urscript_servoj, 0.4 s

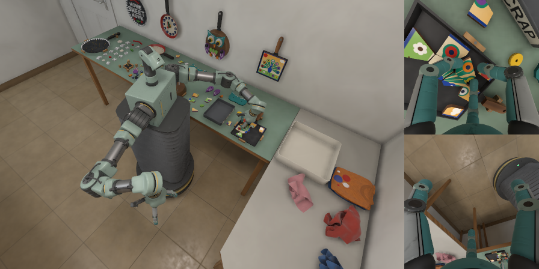R joints 149 93 -123 108 -148 153 25, 312 -539 204, 0 0 -100, -31 95 0, 142, tips 0 -82 147, 71 41 147, -71 41 147. L joints 86 24 -93 59 -134 124 137, 580 237 37, -22 16 -96, -78 56 27, 35, tips 0 20 143, 27 -10 146, -26 -9 146. Torso joints 320. Base. Camera 551 -760 1128, -16 58 -80, 94 33 5
servoj([2.5941, 1.6176, -2.1490, 1.8778, -2.5906, 2.6691, 0.4281]) # right
rq_move(0) # right
set_thumb([0.000, -0.082, 0.147]) # right
set_index([0.071, 0.041, 0.147]) # right
set_middle([-0.071, 0.041, 0.147]) # right
servoj([1.4956, 0.4149, -1.6219, 1.0323, -2.3440, 2.1571, 2.3859]) # left
rq_move(192) # left
set_thumb([0.000, 0.020, 0.143]) # left
set_index([0.027, -0.010, 0.146]) # left
set_middle([-0.026, -0.009, 0.146]) # left
set_torso([0.320])
set_base([0.000, 0.000, 0.0000])

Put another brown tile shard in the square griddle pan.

servoj([1.4864, 0.4050, -1.6197, 1.0198, -2.3454, 2.1482, 2.3886]) # left
rq_move(219) # left
set_thumb([0.000, 0.021, 0.143]) # left
set_index([0.012, -0.007, 0.141]) # left
set_middle([-0.012, -0.007, 0.141]) # left
